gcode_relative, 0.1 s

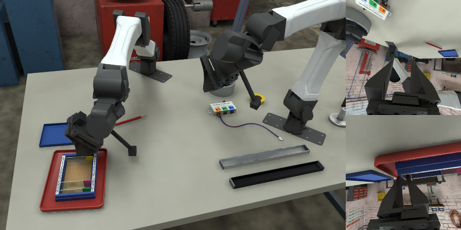R 566 -160 25, 44 -56 -70, 76 65 -3, 15. L 233 57 161, -21 -73 -66, 97 -25 -3, 45. Camera 960 353 664, -68 -39 -62, -54 84 5

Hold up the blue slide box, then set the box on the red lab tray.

T1 G91 G1 X-0.3 Y-0.1 Z3.3 A-0.1 B0.1 C0.0 S15.6
